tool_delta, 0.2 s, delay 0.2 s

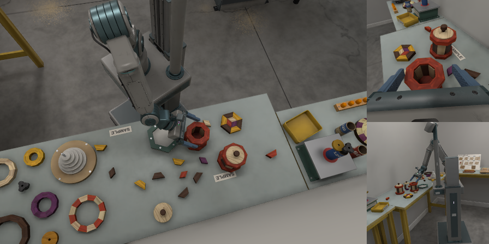R 114 971 336, 82 56 -11, -12 -2 -99, 110. Base. Camera 1097, 6 93 37, 100 -6 0

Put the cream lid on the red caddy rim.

R483603460497498503500 B500500500
